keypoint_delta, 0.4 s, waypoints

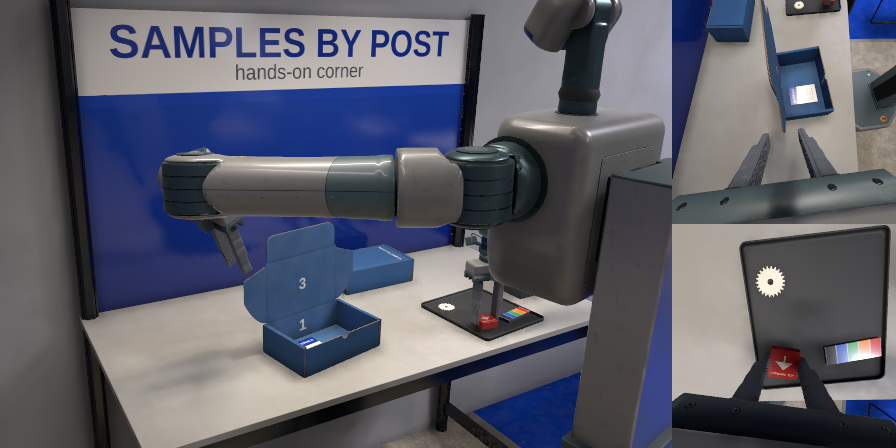R 423 755 1582, 0 100 0, 93 0 36, 48. L -210 539 1378, 27 93 27, 67 2 -74, 50. Base. Camera 1589, 1 30 95, 100 -3 0

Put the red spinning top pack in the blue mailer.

R444452498505500498493501503 L500500500 B500500500
